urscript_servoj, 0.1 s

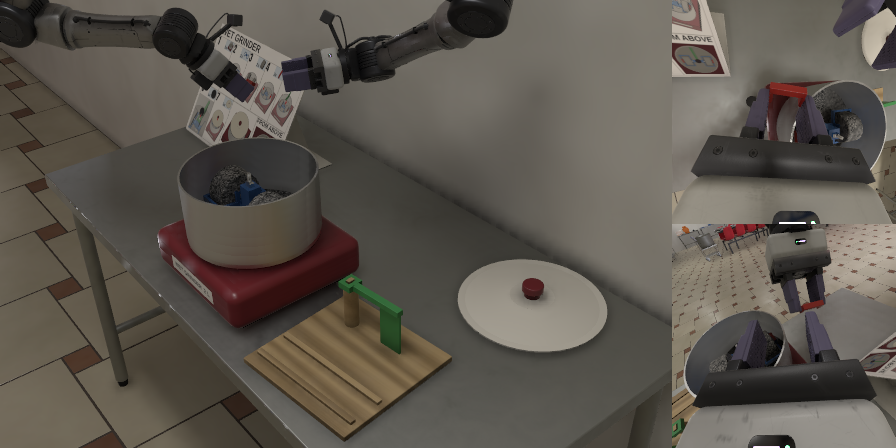R joints 40 42 -95 95 -30 54 -123, 263 -71 355, -50 86 -10, 87 50 -1, 50. L joints 9 38 -76 125 -3 -55 48, 244 34 319, 40 -51 -76, -64 -75 16, 36. Torso joints 652. Base. Camera -1054 -811 987, 75 37 -55, 42 -91 -4
servoj([0.6916, 0.7321, -1.6505, 1.6634, -0.5270, 0.9479, -2.1501]) # right
rq_move(120) # right
servoj([0.1654, 0.6549, -1.3263, 2.1801, -0.0553, -0.9589, 0.8323]) # left
rq_move(158) # left
set_torso([0.652])
set_base([0.000, 0.000, 0.0000])

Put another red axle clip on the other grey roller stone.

servoj([0.2120, 0.6189, -1.3923, 2.1527, -0.0653, -0.9215, 0.7201]) # left
rq_move(254) # left
